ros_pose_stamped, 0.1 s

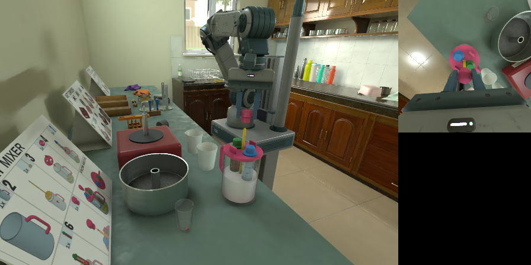R 394 431 278, 1 0 -100, 77 -64 1, 32. Base. Camera 769 861 447, -43 -82 -38, -89 46 1
pose: {position: {x: 0.3944, y: 0.4307, z: 0.2777}, orientation: {x: 0.905, y: 0.426, z: 0.002, w: 0.002}}
gripper: {position: 0.0320}
base: {forward: 0.0000, left: 0.0000, turn_left: 0.000}

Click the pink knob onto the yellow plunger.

pose: {position: {x: 0.3945, y: 0.4309, z: 0.2765}, orientation: {x: 0.905, y: 0.426, z: 0.002, w: 0.002}}
gripper: {position: 0.0222}
